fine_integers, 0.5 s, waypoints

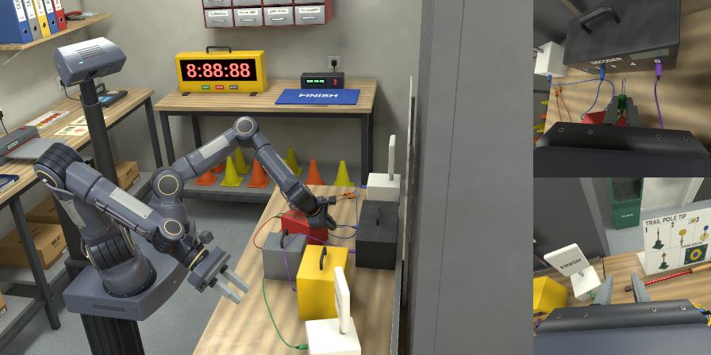R 505 -360 1151, 81 -14 -57, -17 -98 0, 32. L 623 334 922, 43 45 -78, -1 -87 -50, 13. Base. Camera 873 -1304 1957, -25 86 -45, 97 24 -8
50514,-35952,115110,27077,-2382,14134,3209,62340,33410,92185,-25625,1619,-5714,1269,0,0,0

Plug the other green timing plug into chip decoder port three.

50538,-35961,115072,27079,-2376,14121,3209,65318,37982,91237,-25620,1459,-5416,29,-6,5,1
